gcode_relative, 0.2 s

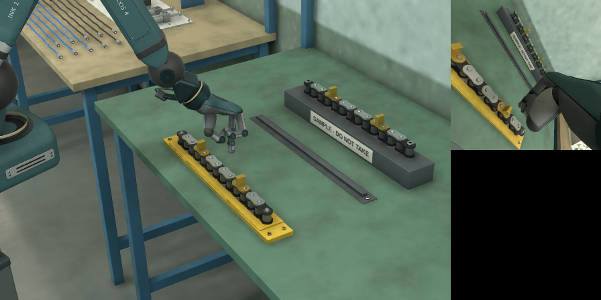R 437 -298 137, -8 -30 -95, 96 -28 1, 0, tips 21 44 80, 17 47 124, 6 43 74. Base. Camera -559 -1305 950, 60 62 -50, 70 -72 -5

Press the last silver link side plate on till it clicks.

G91 G1 X3.2 Y15.0 Z9.2 A-2.8 B0.9 C5.2 S0.0
